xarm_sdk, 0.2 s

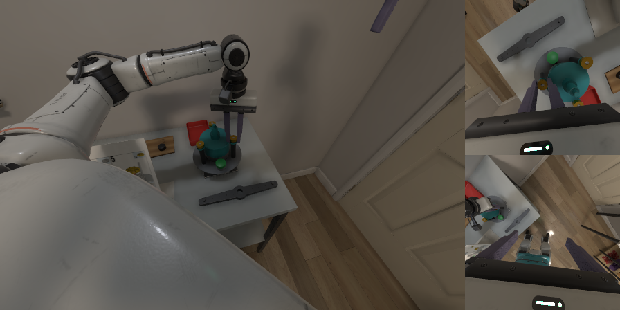R 439 -31 1335, 0 0 -100, 0 -100 0, 128. L 473 277 998, 0 0 -100, -50 87 0, 25. Base. Head 35 48. Camera 134 45 1364, 55 38 -74, 57 -82 0
right.set_servo_cartesian([439.0, -31.1, 1335.1, -180.0, 0.0, 0.0])
right.set_gripper_position(850)
left.set_servo_cartesian([473.1, 277.0, 997.7, 180.0, -0.1, -150.3])
left.set_gripper_position(167)
base.move(0.0, 0.0, 0.0)
head.move(34.9, 48.0)

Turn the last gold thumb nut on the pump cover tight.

right.set_servo_cartesian([439.1, -30.8, 1335.1, -180.0, 0.0, 0.0])
left.set_servo_cartesian([473.9, 277.6, 996.7, 180.0, -0.1, -179.8])
left.set_gripper_position(92)
